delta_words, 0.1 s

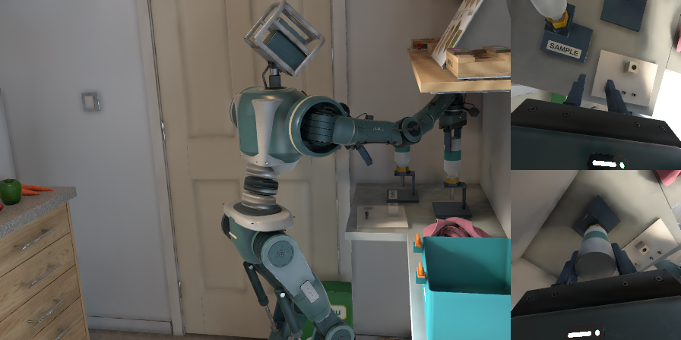R 655 443 1904, 0 100 0, -71 0 -71, 54. L 386 498 2017, 49 87 -8, -17 0 -99, 36. Base. Camera 675, -2 24 97, 100 6 0

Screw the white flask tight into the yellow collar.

R down 1 cw 23 close 4 L right 0 tipaway 0 B500500500
